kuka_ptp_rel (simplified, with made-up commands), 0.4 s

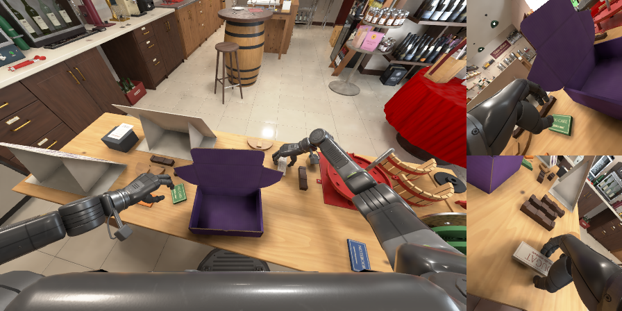R joints 43 32 -40 56 84 -69 -74, 527 -253 815, 0 0 -100, 28 96 0, 50, tips 15 15 124, 24 79 125, 6 80 125, -10 41 66, -21 39 59. L joints -50 82 10 137 9 -18 53, 310 242 947, 28 -19 -94, -77 54 -34, 29, tips 15 -24 124, 24 -68 125, 6 -69 125, -10 -40 66, -21 -39 60. Torso joints 378. Base. Head 0 52. Camera 67 1 1464, 62 0 -78, 0 -100 0

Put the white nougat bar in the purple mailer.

R: PTP_REL {A1 0.02, A2 -0.01, A3 0.01, A4 -0.07, A5 0.01, A6 -0.01, A7 -0.05}
R: GRIP(36.8)
R: SET_thumb({thumb_x 0.1, thumb_y 2.1, thumb_z 0.1})
R: SET_index({index_x 0.0, index_y -5.7, index_z 0.5})
R: SET_middle({middle_x 0.0, middle_y -5.0, middle_z 0.1})
L: GRIP(28.8)
